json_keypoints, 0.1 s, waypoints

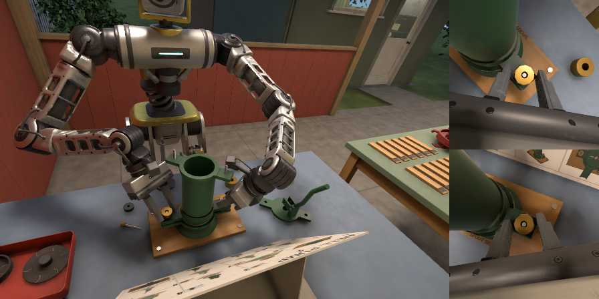R 458 -91 83, 47 32 -82, 56 -83 0, 38. L 465 76 83, -46 -33 -82, -59 81 0, 38. Base. Camera 846 -137 570, -73 36 -58, 37 92 11
{"right": {"points": [401.8, -129.2, 181.2, 442.3, -66.8, 82.6, 474.6, -115.0, 82.5]}, "left": {"points": [520.5, 115.3, 182.2, 448.0, 99.3, 83.6, 482.0, 52.2, 83.4]}, "base": [0.0, 0.0, 0.000]}

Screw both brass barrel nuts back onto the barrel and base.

{"right": {"points": [416.1, -143.0, 182.2, 438.1, -71.8, 83.8, 482.4, -109.3, 83.6]}, "left": {"points": [506.6, 129.5, 183.4, 441.0, 94.0, 85.0, 486.5, 58.0, 84.8]}}
